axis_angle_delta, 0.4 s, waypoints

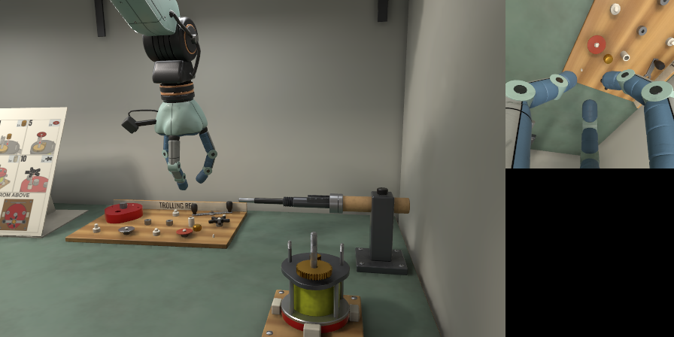R 596 110 136, 13 3 -99, 95 27 14, 31, tips 0 -24 147, 20 12 147, -20 12 147. Base. Camera -31 -373 309, 86 47 -20, 47 -88 -3

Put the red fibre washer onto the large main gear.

position: 1.3 2.4 -7.9; rotation: -0.25 0.86 0.44 8.3; gripper: 3.1; thumb: 0.0 -0.1 0.0; index: 0.0 0.0 0.0; middle: 0.0 0.0 0.0
